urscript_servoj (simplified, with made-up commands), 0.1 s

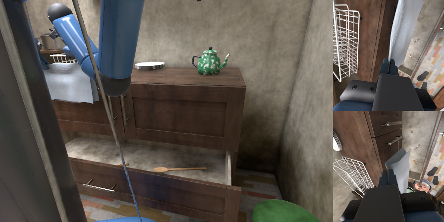R joints -42 15 117 -25 -106 137, 485 39 904, 56 -5 -82, -78 29 -55, 6. L joints 12 14 120 23 -107 -112, 547 231 905, 48 -28 -83, -79 29 -55, 7. Torso joints 571. Base. Camera -373 -218 1010, 92 -10 -38, -12 -99 -4
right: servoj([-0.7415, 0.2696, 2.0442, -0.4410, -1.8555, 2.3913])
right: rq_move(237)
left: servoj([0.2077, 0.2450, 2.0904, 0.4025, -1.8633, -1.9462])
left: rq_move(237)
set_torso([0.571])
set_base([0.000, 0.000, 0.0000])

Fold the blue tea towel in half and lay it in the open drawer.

right: servoj([-0.7649, 0.2737, 1.9670, -0.3912, -1.8388, 2.5165])
right: rq_move(242)
left: servoj([0.2185, 0.2509, 2.0120, 0.3485, -1.8574, -2.0379])
set_base([0.000, 0.000, 0.0001])
